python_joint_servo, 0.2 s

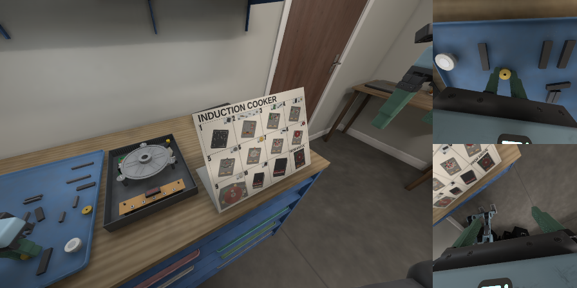R joints 25 128 17 103 130 -92 21, 402 -420 1155, 0 0 -100, 0 -100 0, 110. L joints 107 91 -86 127 -94 84 39, 355 431 880, 0 0 -100, -6 100 0, 23. Torso joints 392. Base. Camera 203 -11 1304, 75 -10 -65, -13 -99 0
right.servo_j([0.429, 2.234, 0.305, 1.800, 2.265, -1.606, 0.368])
right.gripper.move(0.110)
left.servo_j([1.875, 1.590, -1.506, 2.208, -1.635, 1.473, 0.682])
left.gripper.move(0.023)
torso.move(0.392)
base.move(0.000, 0.000, 0.000)

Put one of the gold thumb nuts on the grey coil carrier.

left.gripper.move(0.000)
